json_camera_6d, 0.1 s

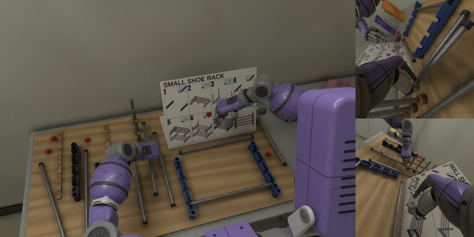R 181 19 1037, -3 64 77, -100 -8 3, 16, tips 15 25 124, 15 68 126, 6 43 74, -10 41 66. L -116 150 1058, -15 21 97, -97 17 -19, 1, tips 15 -35 124, 16 -58 126, 6 -44 67, -10 -41 58. Base. Camera 982, 3 -63 -77
{"right": {"position": [0.181, 0.019, 1.037], "rotation": [-0.084, 0.768, -0.635, -0.996, -0.082, 0.034], "gripper": 0.016, "thumb": [0.015, 0.025, 0.124], "index": [0.015, 0.068, 0.126], "middle": [0.006, 0.043, 0.074], "ring": [-0.010, 0.041, 0.066]}, "left": {"position": [-0.116, 0.150, 1.058], "rotation": [0.208, 0.963, -0.172, -0.966, 0.174, -0.190], "gripper": 0.001, "thumb": [0.015, -0.035, 0.124], "index": [0.016, -0.058, 0.126], "middle": [0.006, -0.044, 0.067], "ring": [-0.010, -0.041, 0.058]}, "base": [0.000, 0.000, 0.000]}

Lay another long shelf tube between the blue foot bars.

{"right": {"position": [0.181, 0.019, 1.037], "rotation": [-0.084, 0.768, -0.635, -0.996, -0.082, 0.034], "gripper": 0.015, "thumb": [0.016, 0.025, 0.124], "index": [0.016, 0.068, 0.126], "middle": [0.006, 0.044, 0.075], "ring": [-0.010, 0.041, 0.066]}, "left": {"position": [-0.112, 0.118, 1.014], "rotation": [0.196, 0.964, -0.180, -0.971, 0.165, -0.174], "gripper": 0.000, "thumb": [0.016, -0.044, 0.122], "index": [0.017, -0.050, 0.124], "middle": [0.006, -0.044, 0.064], "ring": [-0.010, -0.042, 0.057]}, "base": [0.000, 0.000, 0.000]}
